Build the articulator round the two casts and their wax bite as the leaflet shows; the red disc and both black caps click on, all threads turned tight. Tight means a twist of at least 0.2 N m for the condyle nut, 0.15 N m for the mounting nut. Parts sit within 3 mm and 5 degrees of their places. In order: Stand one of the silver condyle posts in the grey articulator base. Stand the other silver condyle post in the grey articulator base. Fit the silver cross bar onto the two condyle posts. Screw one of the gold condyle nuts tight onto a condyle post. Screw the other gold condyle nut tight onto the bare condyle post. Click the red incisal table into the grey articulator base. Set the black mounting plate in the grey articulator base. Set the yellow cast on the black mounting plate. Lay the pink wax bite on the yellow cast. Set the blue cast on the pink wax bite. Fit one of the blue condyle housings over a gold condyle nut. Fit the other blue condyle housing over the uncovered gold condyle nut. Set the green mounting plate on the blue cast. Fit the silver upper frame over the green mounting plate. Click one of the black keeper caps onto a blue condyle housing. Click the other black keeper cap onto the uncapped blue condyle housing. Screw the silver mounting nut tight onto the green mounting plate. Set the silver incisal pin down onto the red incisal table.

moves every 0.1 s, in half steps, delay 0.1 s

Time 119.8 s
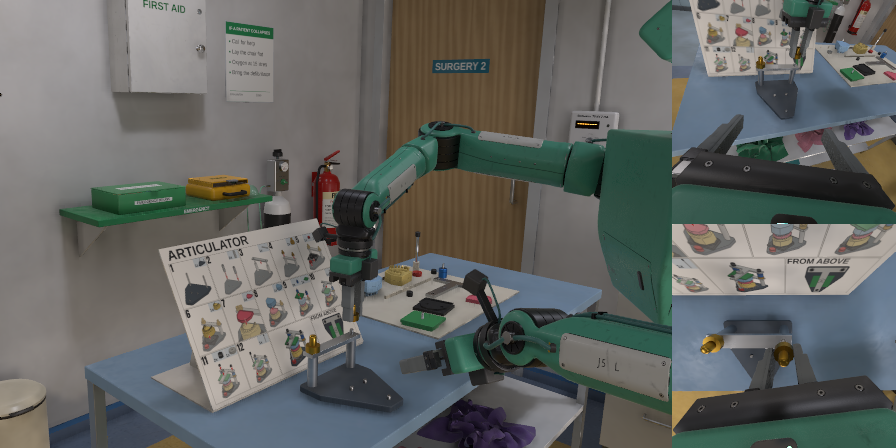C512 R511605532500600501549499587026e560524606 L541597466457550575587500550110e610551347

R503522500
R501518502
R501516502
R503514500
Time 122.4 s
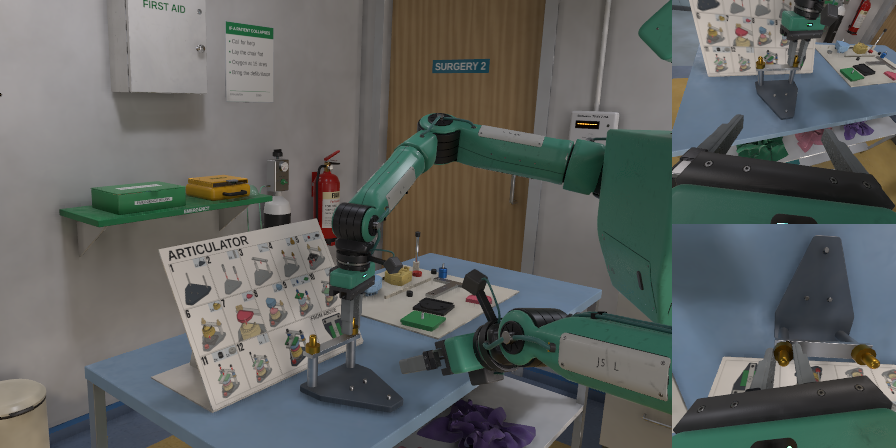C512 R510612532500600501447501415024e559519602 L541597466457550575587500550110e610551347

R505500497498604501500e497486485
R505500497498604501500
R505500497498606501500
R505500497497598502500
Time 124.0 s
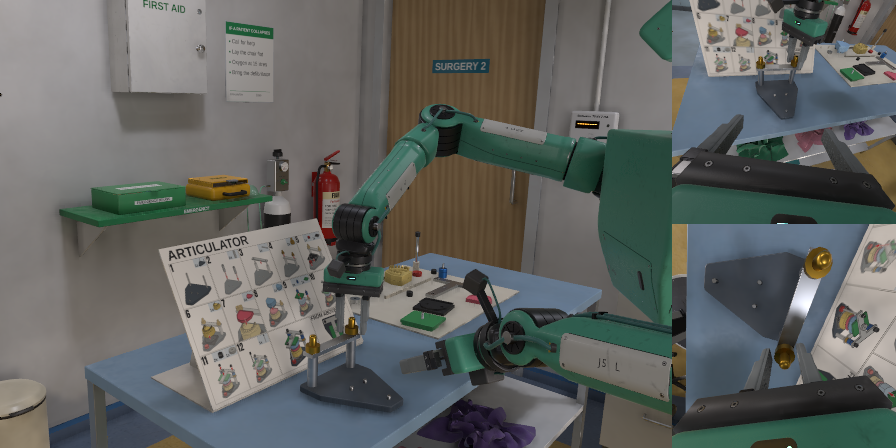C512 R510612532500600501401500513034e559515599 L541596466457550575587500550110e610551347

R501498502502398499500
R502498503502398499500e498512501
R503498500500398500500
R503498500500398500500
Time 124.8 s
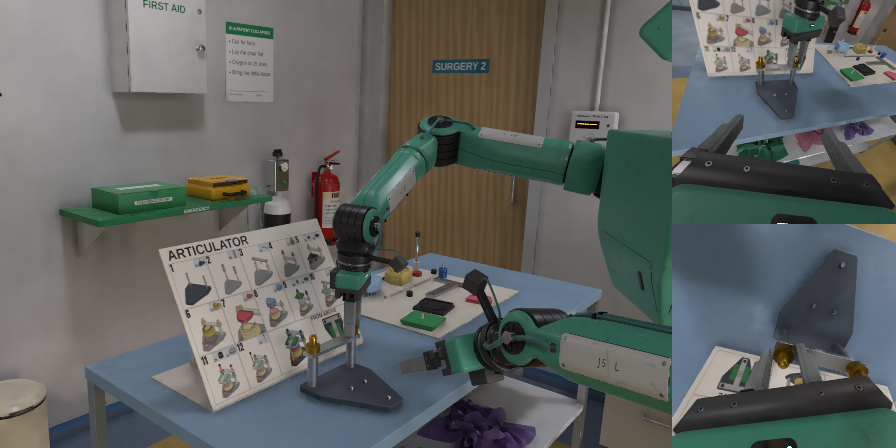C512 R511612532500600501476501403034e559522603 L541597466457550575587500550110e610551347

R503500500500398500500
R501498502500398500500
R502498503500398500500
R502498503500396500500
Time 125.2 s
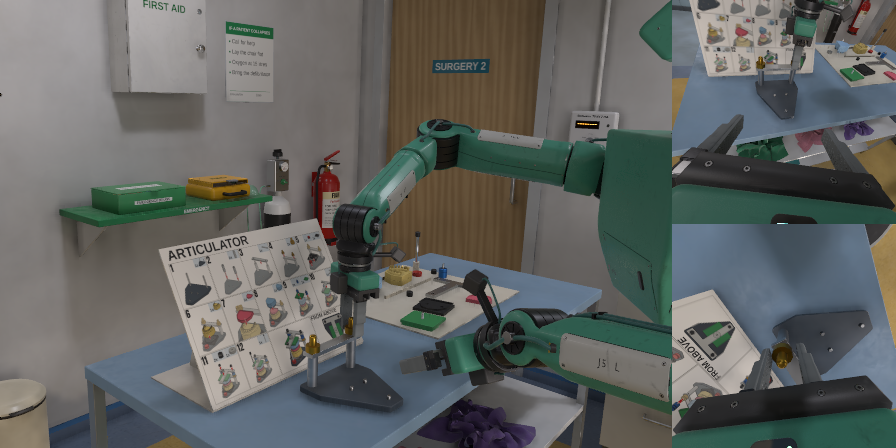C512 R511612532500600501559501420034e559524603 L541597466457550575587500550110e610551347

R504500502502398499500e499506498
R503498500502398499500
R502496499500398497500
R501498502499398498500
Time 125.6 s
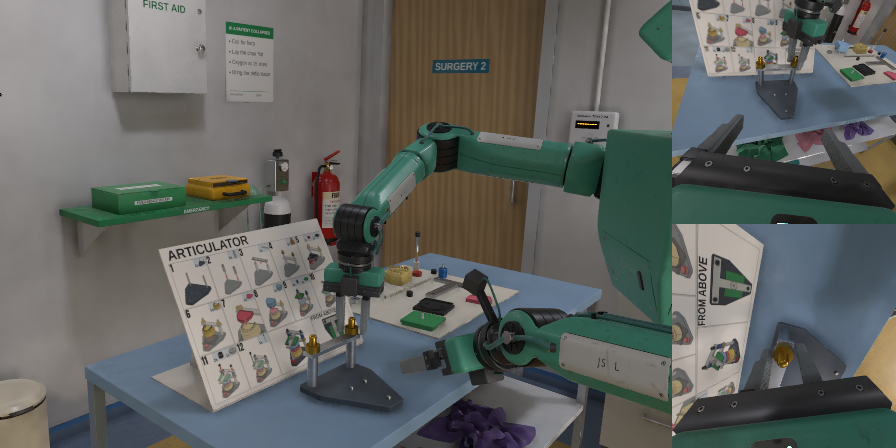C512 R511612532500600501599501486034e559525604 L541597466457550575587500550110e610551347

R502500503500398500500
R502500503500398500500e498506497
R503498500502398499500
R503498500502398499500
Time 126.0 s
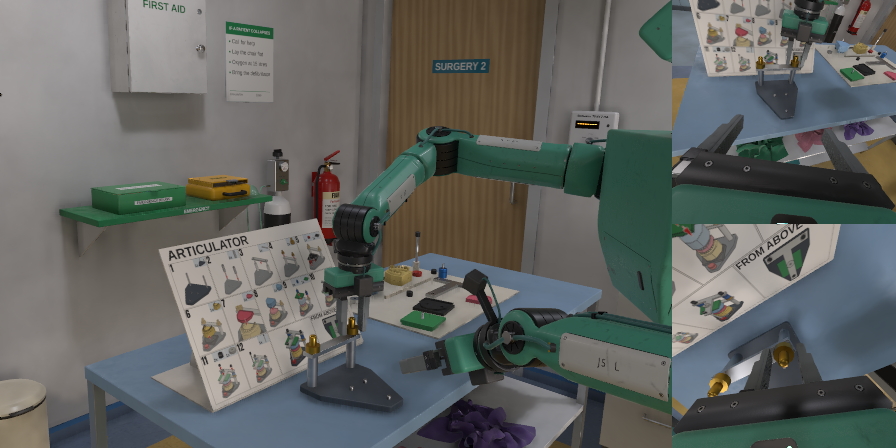C512 R511612532500600501580500560034e560527605 L541596466457550575587500550110e610551347

R504498502500398500500
R502498503500398500500
R502498503502398499500
R501498502502398499500e499506498
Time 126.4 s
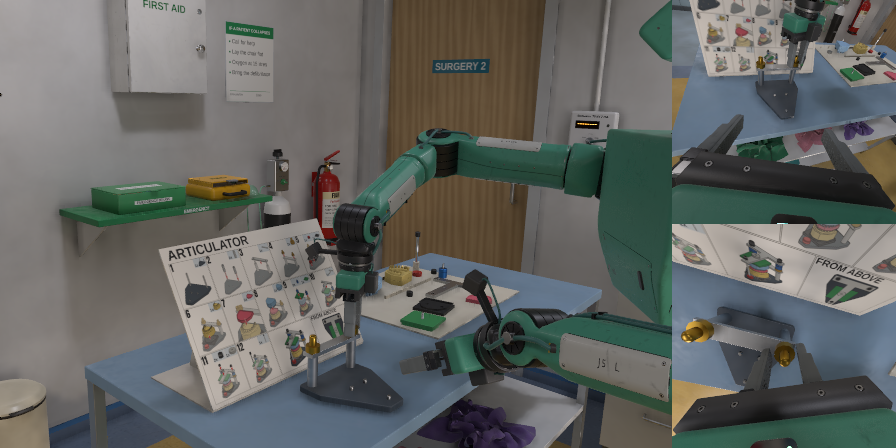C512 R511612532500600501525499597034e560529606 L541597466457550575587500550110e610551347

R501498502500404500500
R503500500500440500500
hold
R501498502500498500500
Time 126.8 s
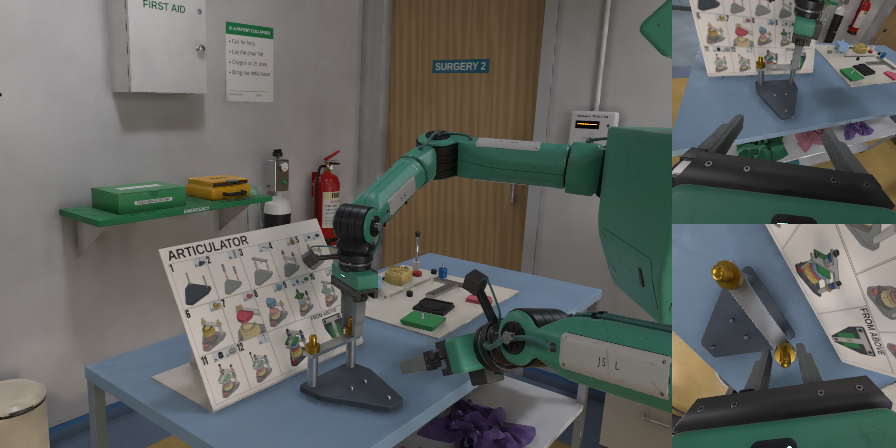C512 R511612532500600501454499589034e560530606 L541597466457550575587500550110e610550347

R502496503500500500465
hold
R503498500
hold
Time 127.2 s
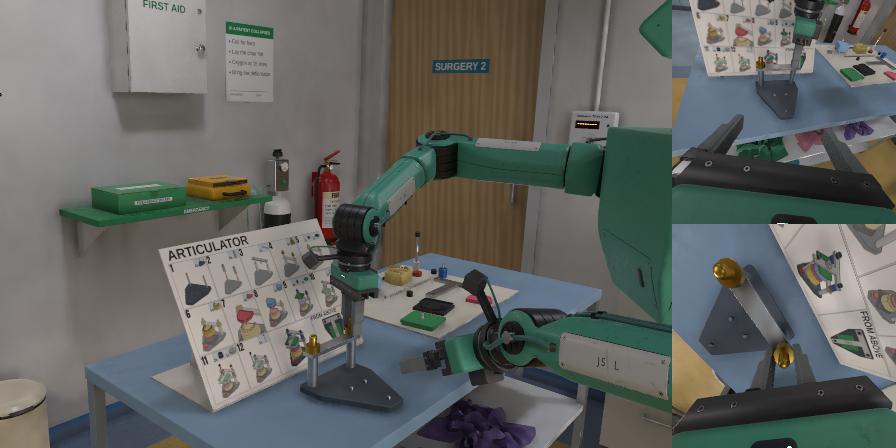C512 R510612532500600501451499587024e560530606 L541597466457550575587500550110e610550347

R503498500500508500500
R503498500500544500500e498496494
R503498500498582501500
R503498500498600501500
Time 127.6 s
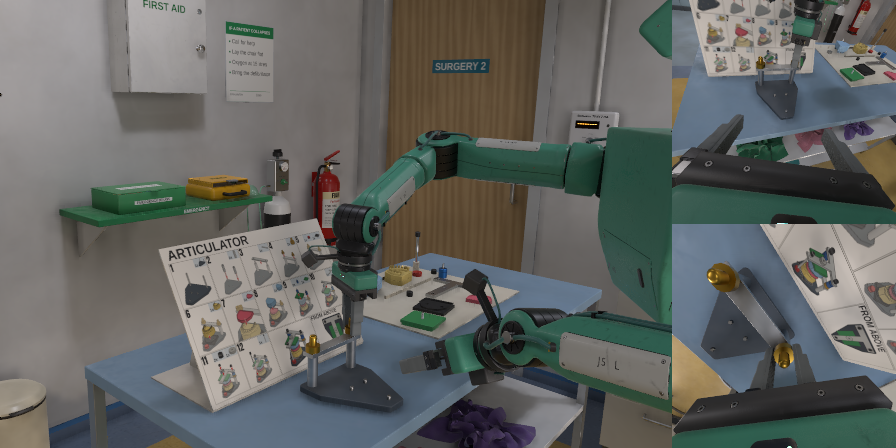C512 R510612532500600501464499593024e560529606 L541597466457550575587500550110e610550347

R503498500498602501500
R503498500498602501500e498490494
R503498500498602501500
R503498500500602503500
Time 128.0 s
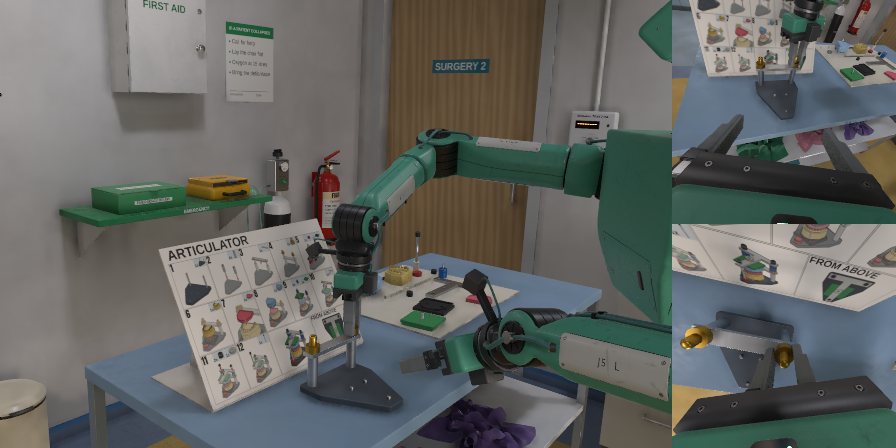C512 R510612532500600501530499595024e560528605 L541596466457550575587500550110e610551347

R503498500500602503500
R503498500500602503500
R502498499498604501500
R502498499498604504500e498490494
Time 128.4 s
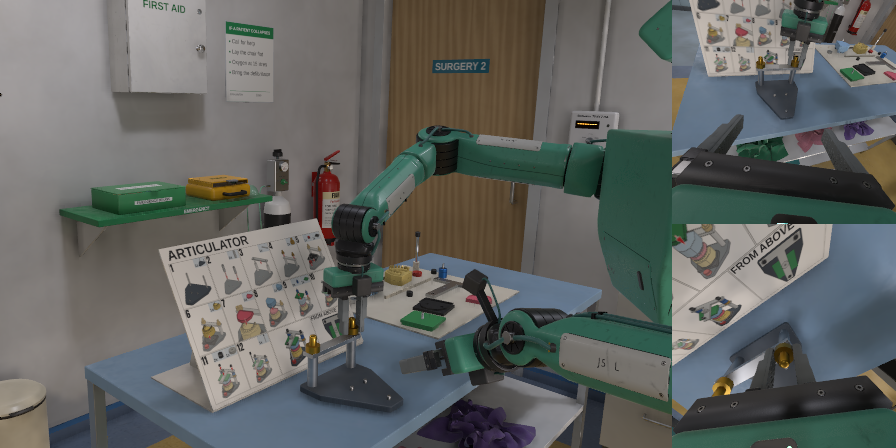C512 R511612532500600501593499537024e559527605 L541597466457550575587500550110e610551347

R502498499498602504500
R503498500500602503500
R503498500500602503500
R502498499500602503500
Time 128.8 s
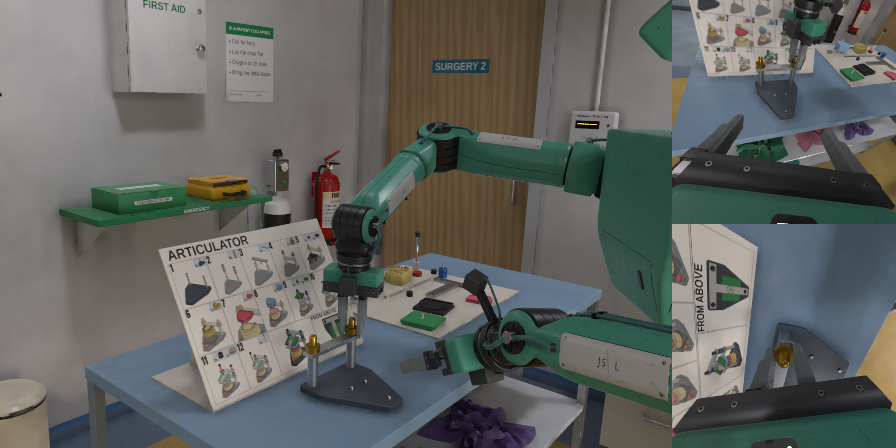C512 R511612532500600501595500470024e559525604 L541597466457550575587500550110e610551347

R502498499500602503500e499492496
R502498499500602503500
R503498500500602503500
R503498500500602503500e499486491
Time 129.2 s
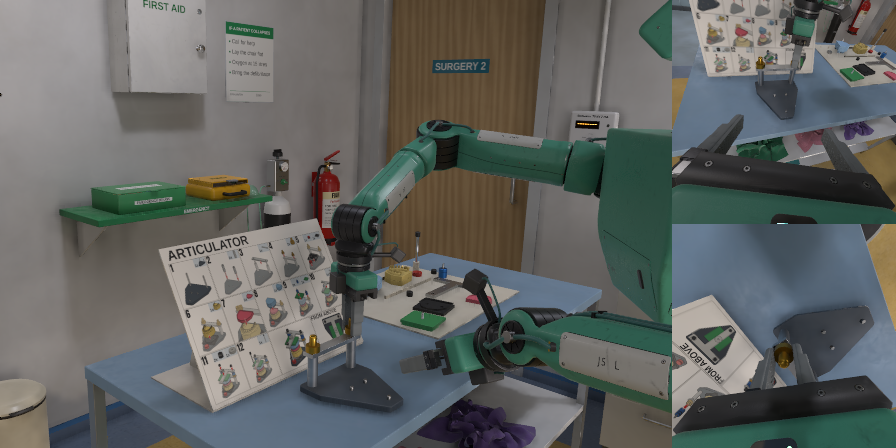C512 R511612532501600501537501407024e559523603 L541596466457550575587500550110e610550347

R503496500500604503500
R502496499500602503500
R502496499500602503500
R502496499500602503500
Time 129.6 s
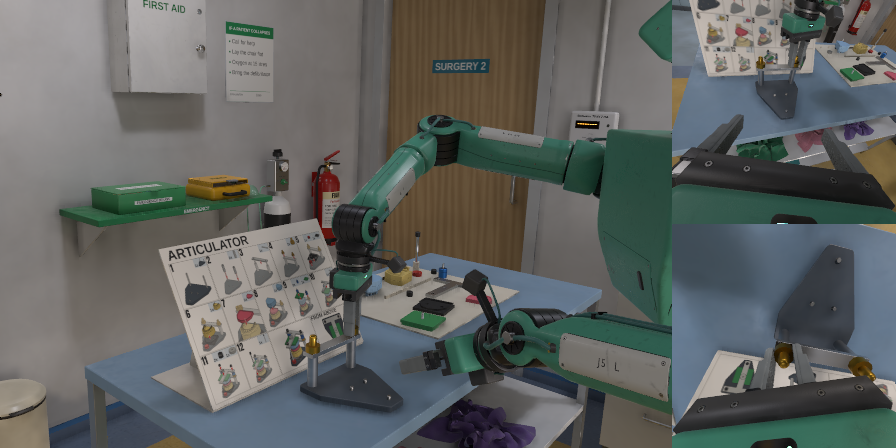C512 R511612532500600501460501408024e559520602 L541597466457550575587500550110e610551347

R502496499498602501500
R502496499498602501500e499488491
R502496499500602503500
R502496499500602503500
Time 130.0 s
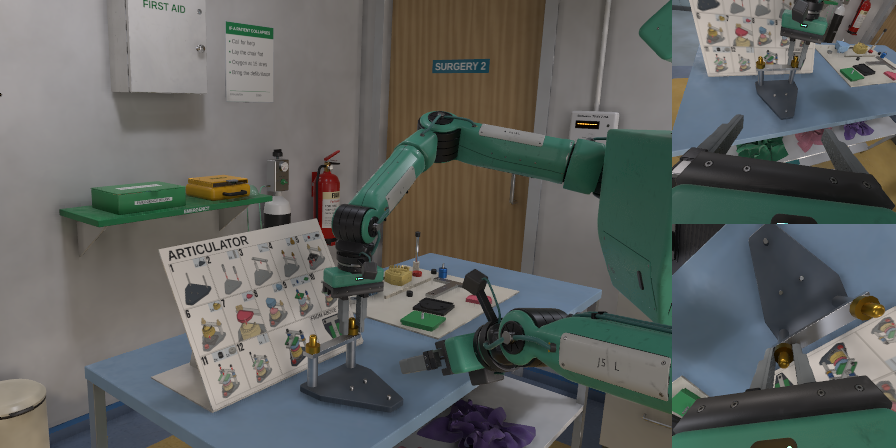C512 R511612532500600501407501463024e559518601 L541597466457550575587500550110e610551347

R502496499500596503500
R502496499498558501500
R502496499498520501500
hold
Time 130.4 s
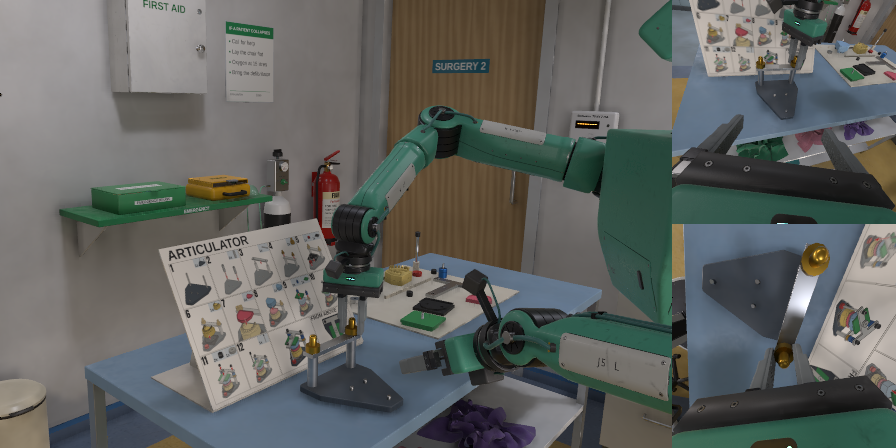C512 R511613532501600501403500524024e559516599 L541597466457550575587500550110e610551347

hold
R502496499498498501510
hold
hold
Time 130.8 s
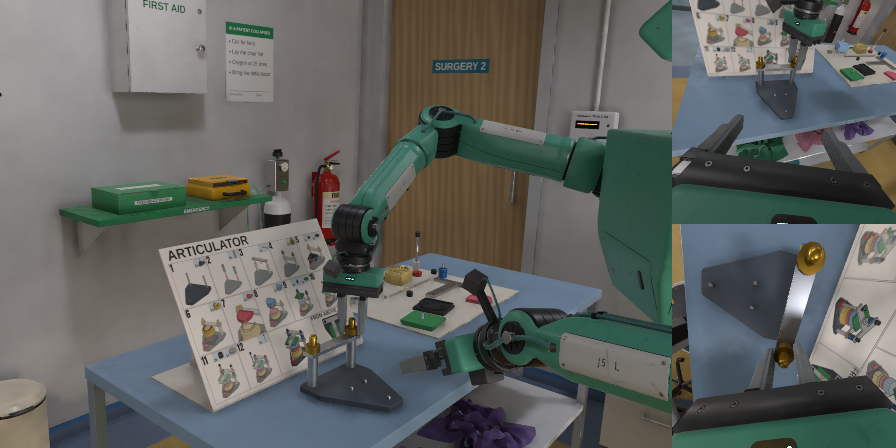C512 R510612532501600501404500527034e559516599 L541597466457550575587500550110e610551347

hold
R502500503498494501500
R502500503500458500500
R504498502500418500500e498510501
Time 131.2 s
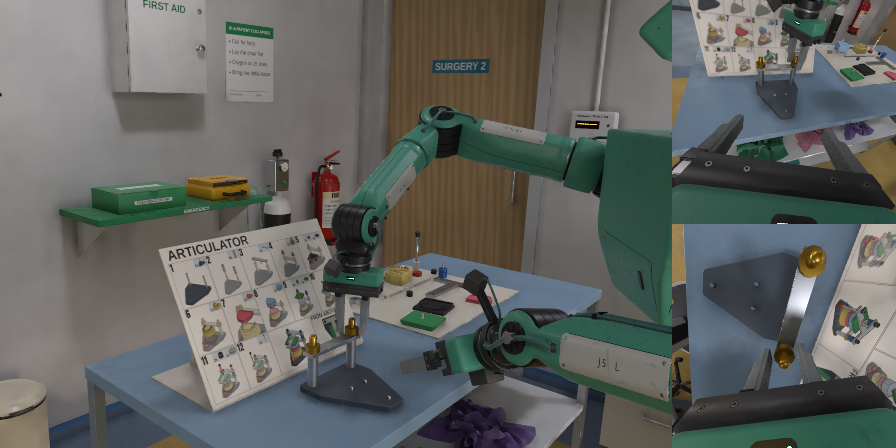C512 R510612532500600500403500525034e559516600 L541597466457550575587500550110e610551347

R502498503500400500500
R502498503501396502500
R501498502500396500500
R503498500502398499500
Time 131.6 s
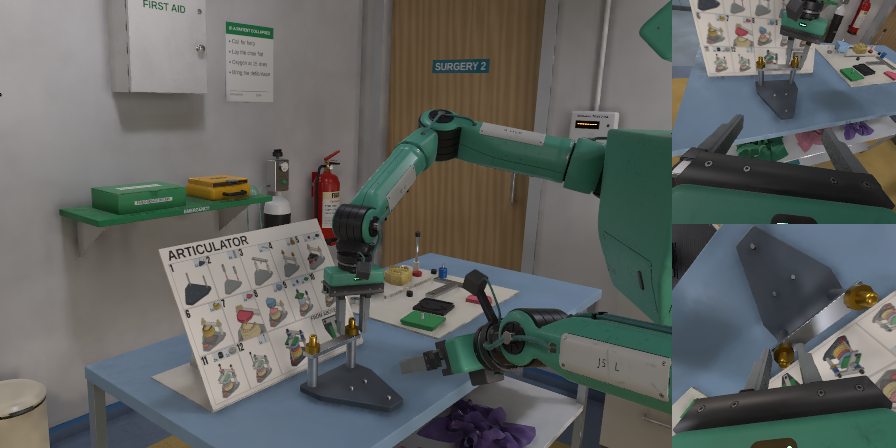C512 R511612532500600501410500457034e559518601 L541597466457550575587500550110e610551347

R503500500502398499500
R503498500500398500500e498512501
R502498503500398500500
R502498503500398500500
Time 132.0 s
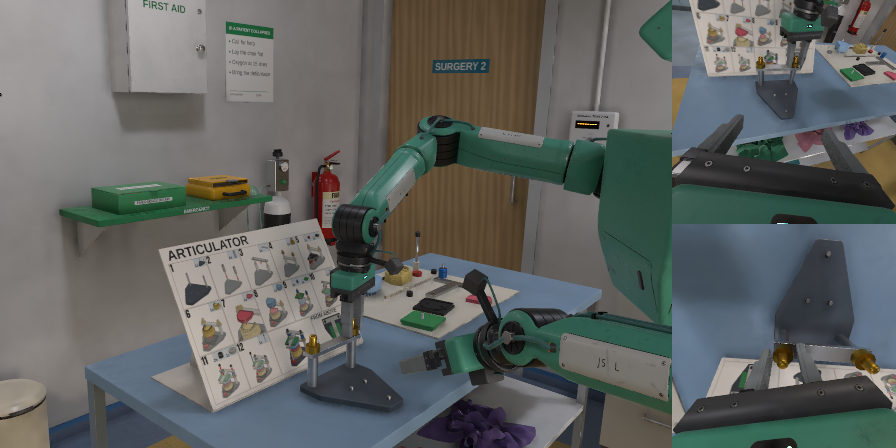C512 R511612532500600501467501406034e559521602 L541597466457550575587500550110e610551347

R501498502500398500500
R501498502500398500500
R501498502500398500500e498506497
R504500502502396499500
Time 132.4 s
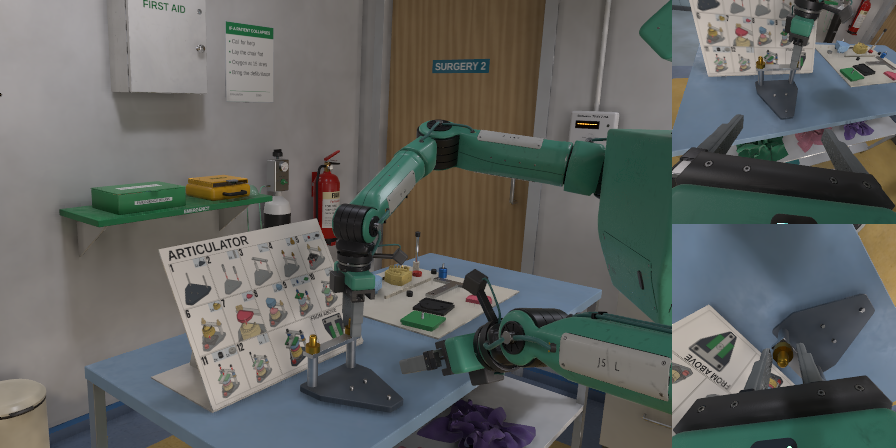C512 R510612532500600501542501409034e559524604 L541597466457550575587500550110e610551347

R504498502502398499500
R503498500500398500500
R501498502499398498500
R502498503500398500500
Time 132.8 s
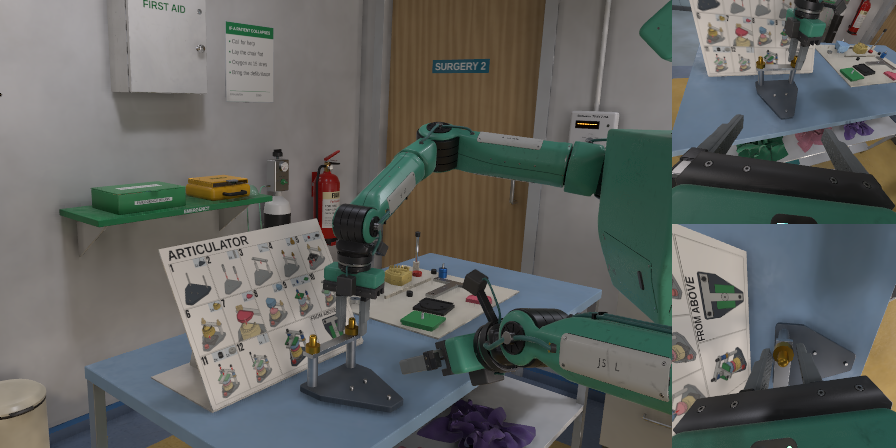C512 R511612532500600501590501457034e559525604 L541597466457550575587500550110e610551347

R502498503500398500500e499504498
R503498500502398499500
R503498500502398499500
R503500500500398500500
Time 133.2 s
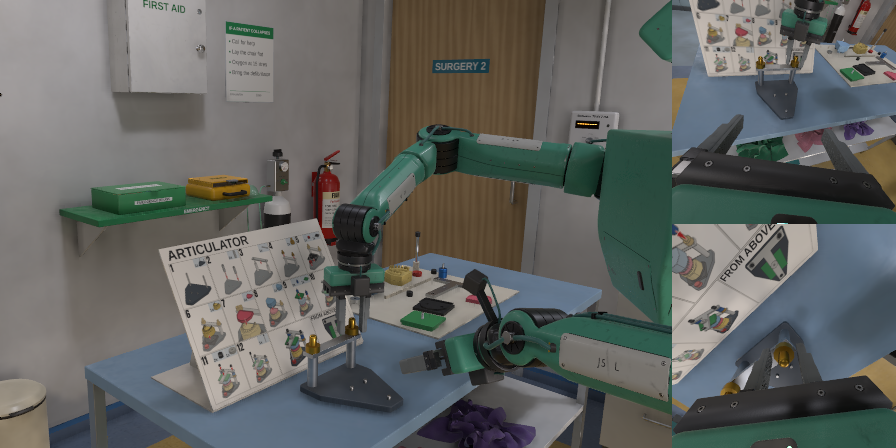C512 R511612532500600501590500543034e560526605 L541597466457550575587500550110e610551347

R502500503500398500500
R502498503502398499500
R501498502502398499500e499506498
R503498500500398500500
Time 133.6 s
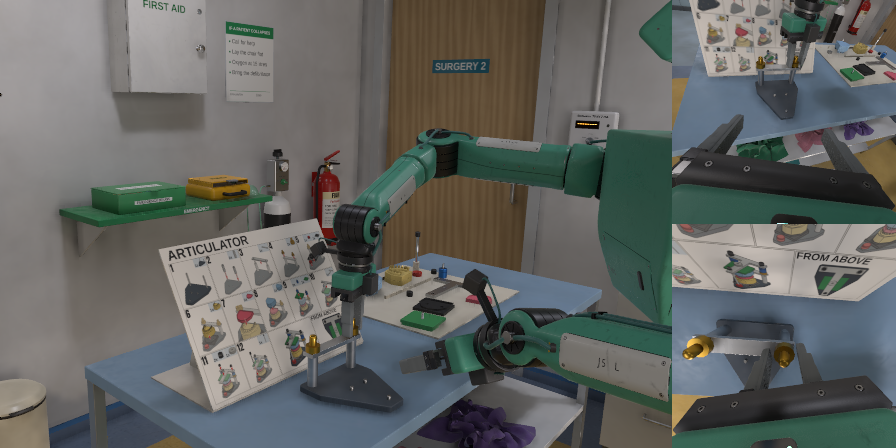C512 R511612532500600501534499594034e560529606 L541597466457550575587500550110e610551347

R503498500500398500500
R502500503502406499500
R501498502502440499500
hold
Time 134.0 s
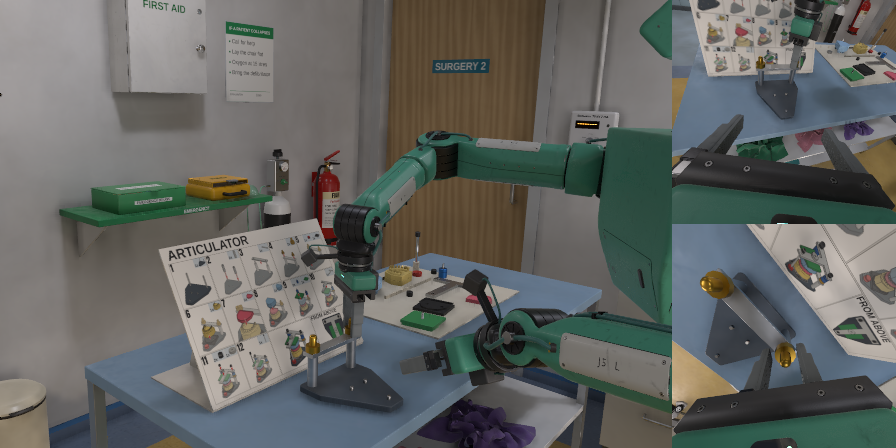C512 R511612532500600501459499591034e560530606 L541597466457550575587500550110e610550347

hold
R502498503500500500465
hold
hold
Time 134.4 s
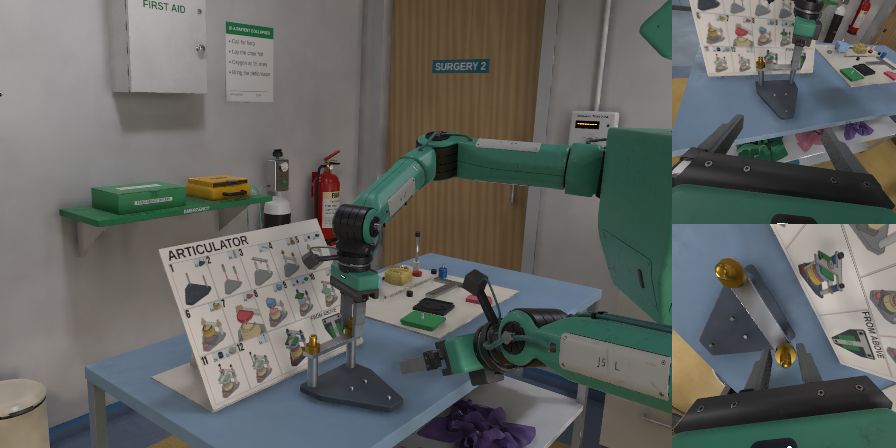C512 R511612532500600501451499587031e560530606 L541597466457550575587500550110e610550347

hold
R504498499500508500500
R504498499498544501500e498492494
R504498499498582501500
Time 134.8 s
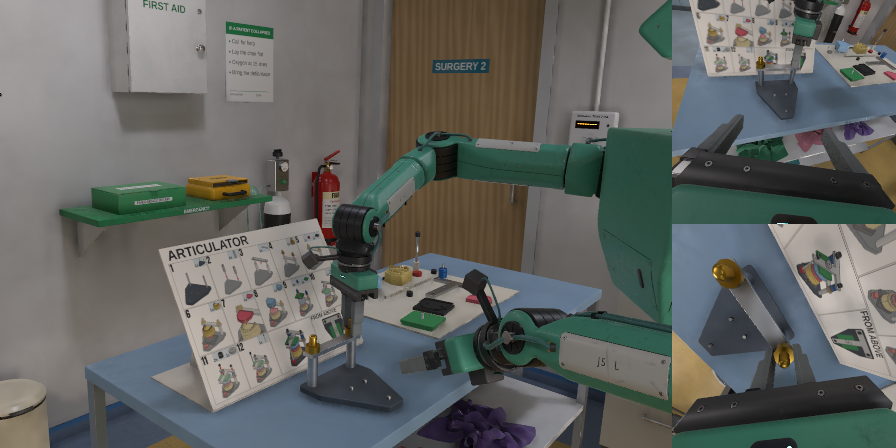C512 R510612532500600501453499588024e560530606 L541597466457550575587500550110e610550347

R504498499498600501500
R504498499498604501500
R504498499498604501500
R504498499498602501500
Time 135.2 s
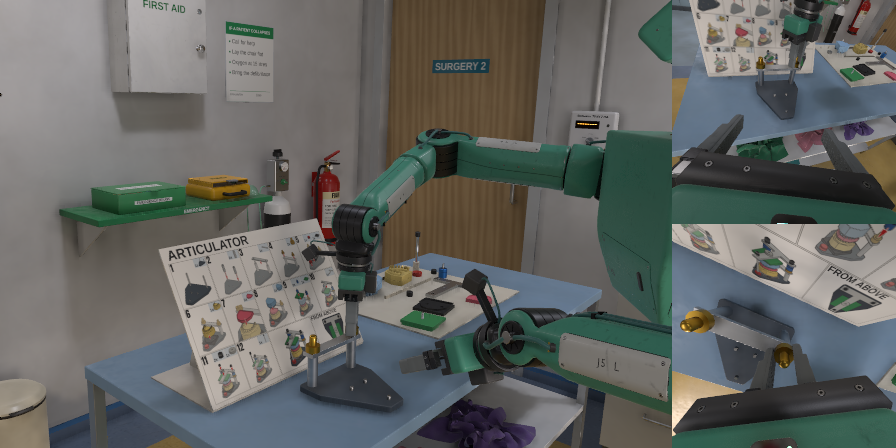C512 R510612532500600501511499599024e560528605 L540596466457550575587500550110e610551347

R504498499498604501500e497492492
R504498499500604503500
R503498498500602503500
R503498498498602501500
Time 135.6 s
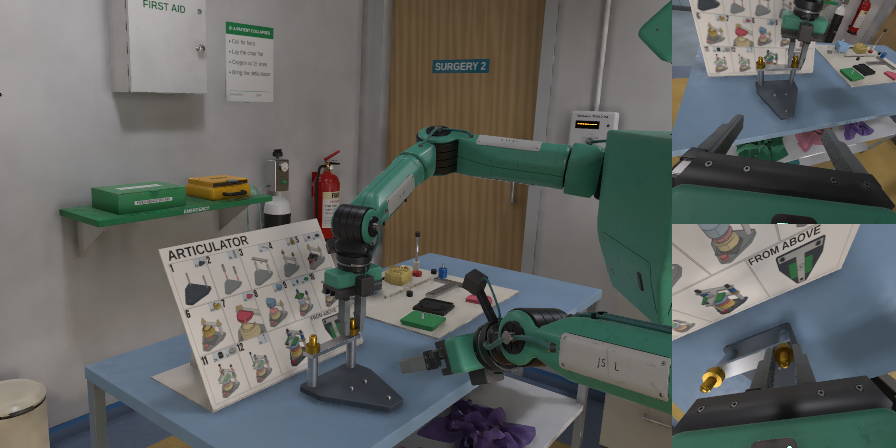C512 R510612532500600501584499555024e559527605 L541597466457550575587500550110e610551347

R503498498497604502500
R503498498498604504500
R503498498500602503500e498492494
R502498499500604503500
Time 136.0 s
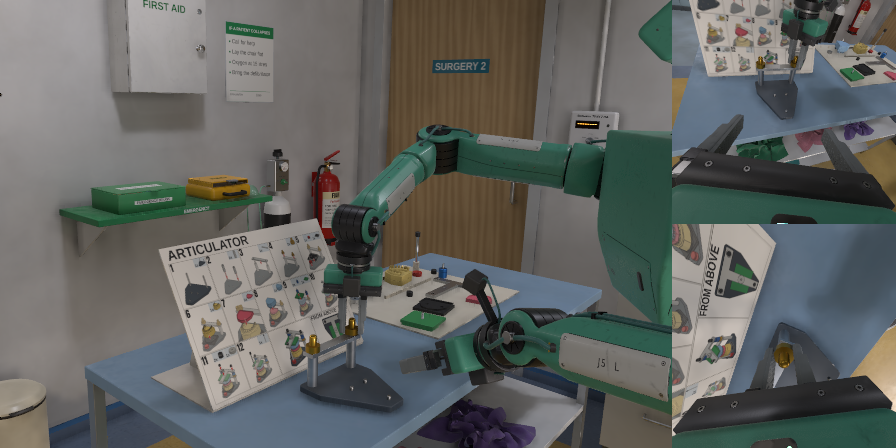C512 R511612532500600501598500480024e559526604 L541597466457550575587500550110e610551347

R502498499498604504500
R502498499500602503500e499492496
R502498499500602503500
R502498499500604503500
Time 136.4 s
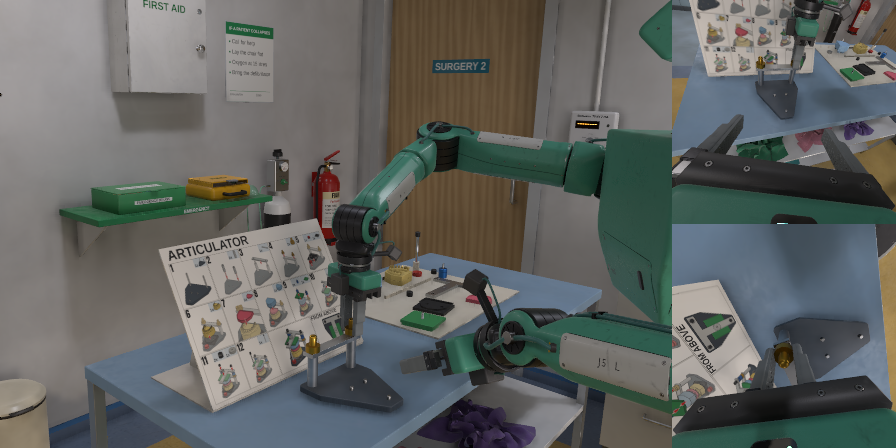C512 R511613532501600501555501416024e559524604 L541597466457550575587500550110e610551347

R502498499500604503500e497488490
R502498499500602503500
R502498499500602503500
R502498499500604503500
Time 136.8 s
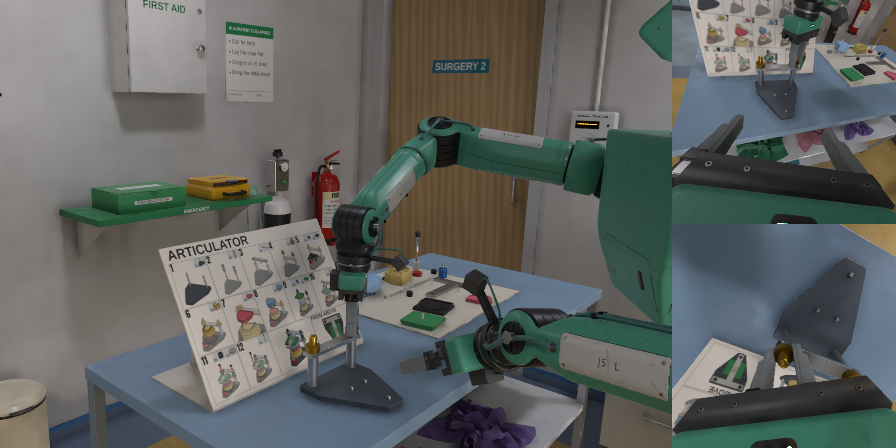C512 R511613532500600501480501402024e559521602 L541597466457550575587500550110e610551347

R502498499500602503500
R502498499498602501500
R503498500498604501500e499488491
R503498500500602503500
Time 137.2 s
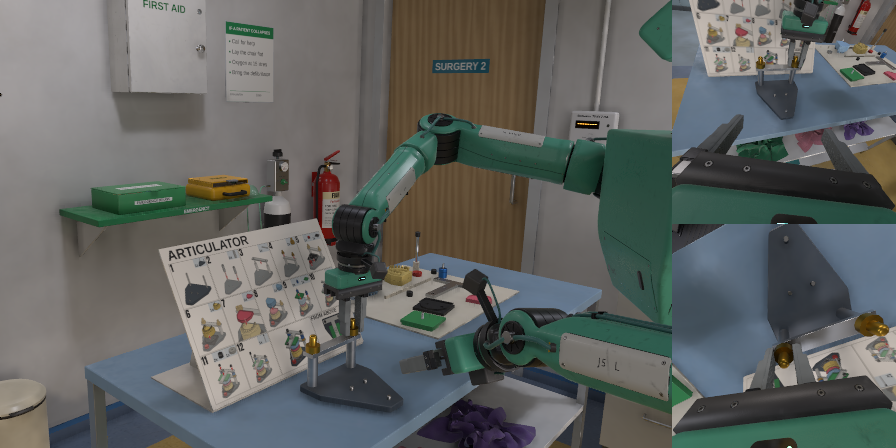C512 R511613532500600501422501437024e559520601 L541597466457550575587500550110e610551347

R503496500500602503500
R503496500498596501500
R503496500498560501500
hold
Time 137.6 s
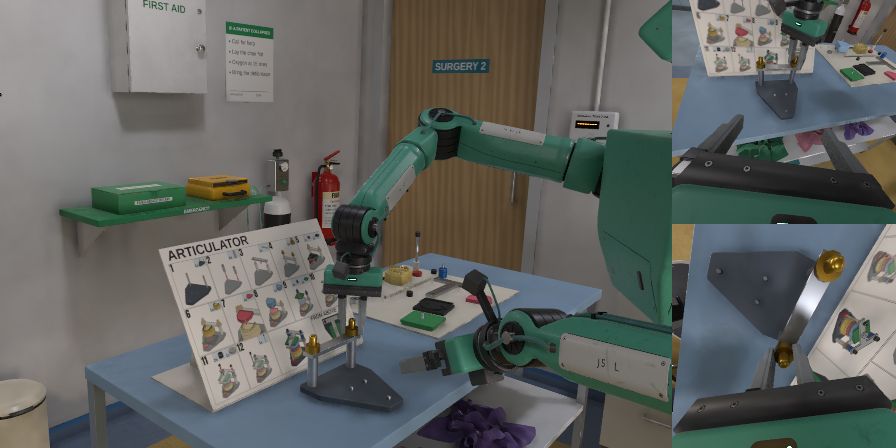C512 R511613532501600501401501510024e559516600 L541597466457550575587500550110e610551347

hold
R503496500500500503500
hold
hold
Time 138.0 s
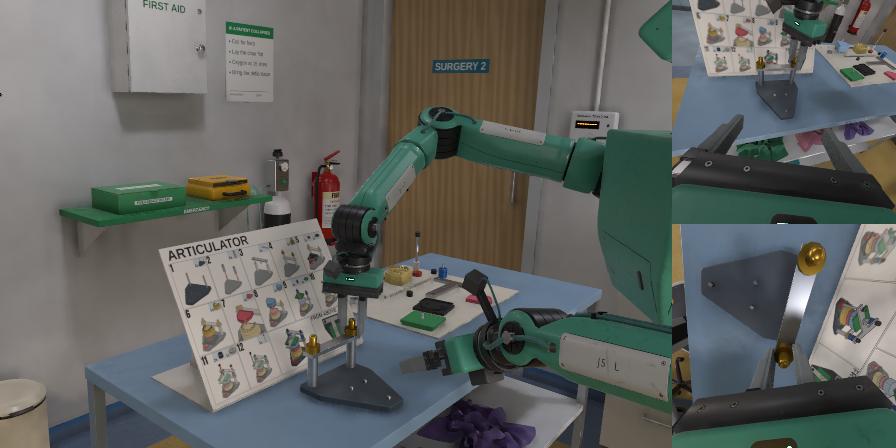C512 R511613532501600501404500527024e559516599 L541597466457550575587500550110e610551347

R503496500498500501510
hold
hold
hold
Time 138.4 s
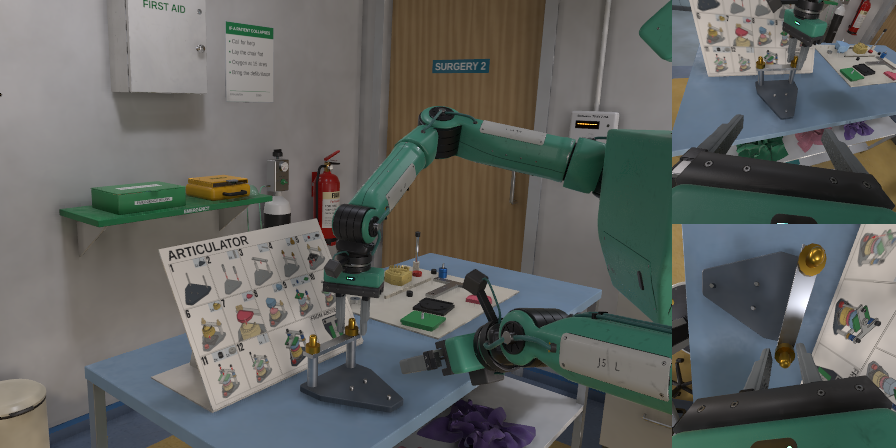C512 R511612532500600501404500527034e559516600 L541596466457550575587500550110e610551347

R501500502500492500500
R501500502500456500500
R501498502500418500500e498510501
R502498503500400500500
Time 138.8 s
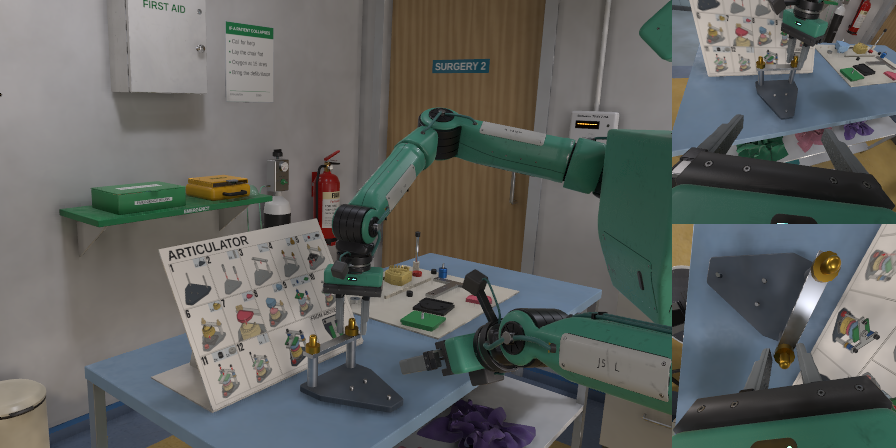C512 R511612532500600501401500513034e559517600 L541597466457550575587500550110e610551347

R502498503500398500500
R504500502500398500500
R503500500500398500500
R503498500502398499500
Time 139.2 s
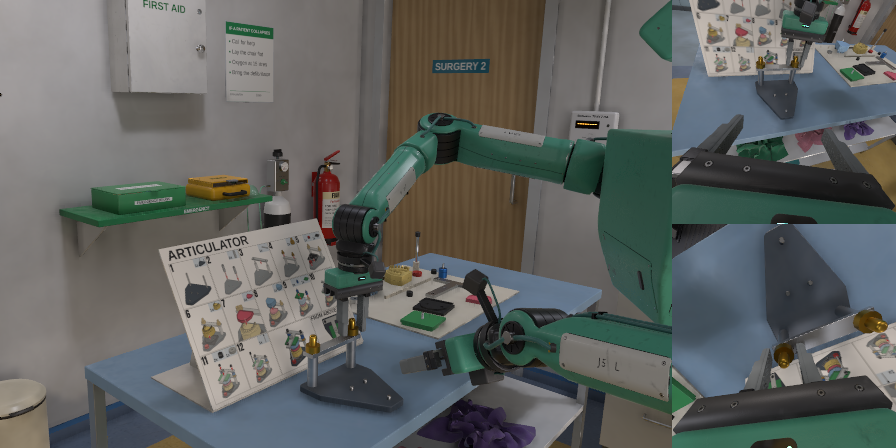C512 R511613532500600500426500433034e559520602 L541597466457550575587500550110e610551347

R502498503502396499500e498506497
R501498502500398500500
R501498502500398500500
R504500502500398500500
